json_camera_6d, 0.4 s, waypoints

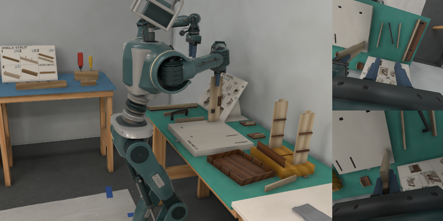R 285 -152 1986, -3 95 32, -34 -31 89, 9. L 154 -327 2071, -4 95 32, -35 -32 88, 36. Base. Camera 744, 3 -95 -32
{"right": {"position": [0.285, -0.152, 1.986], "rotation": [-0.940, 0.080, -0.333, -0.341, -0.309, 0.888], "gripper": 0.009}, "left": {"position": [0.154, -0.327, 2.071], "rotation": [-0.935, 0.083, -0.346, -0.354, -0.316, 0.880], "gripper": 0.036}, "base": [0.000, 0.000, 0.000]}

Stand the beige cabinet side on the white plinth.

{"right": {"position": [0.285, -0.141, 1.990], "rotation": [-0.940, 0.080, -0.332, -0.340, -0.310, 0.888], "gripper": 0.000}, "left": {"position": [0.154, -0.327, 2.071], "rotation": [-0.934, 0.082, -0.347, -0.355, -0.316, 0.880], "gripper": 0.036}, "base": [0.000, 0.000, 0.000]}
